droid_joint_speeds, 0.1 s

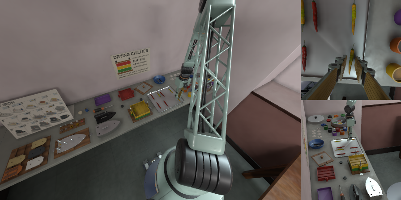R joints 39 50 113 0 17 -35, 575 -448 42, 0 0 -100, -8 -100 0, 28. Torso joints 252. Base. Head -28 49. Camera 50 173 838, 58 -31 -75, -47 -88 0

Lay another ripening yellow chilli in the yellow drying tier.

[0.00, 0.08, -0.06, 0.00, 0.02, 0.06, 0.84, 0.000, 0.000, 0.000, 0.00, 0.00, 0.00]
